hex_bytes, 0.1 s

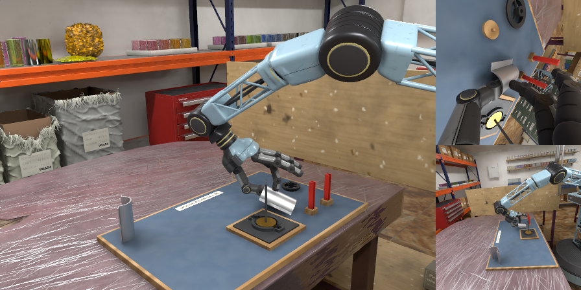R 140 443 1032, 66 75 -11, 74 -67 -11, 2, tips 0 -15 174, 30 95 176, 0 11 176, -30 97 175. Base. Camera 523, -1 29 96, 100 3 0

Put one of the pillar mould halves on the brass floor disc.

8287C27C18527F0816FFF800800800800800800800800800800800800800800800
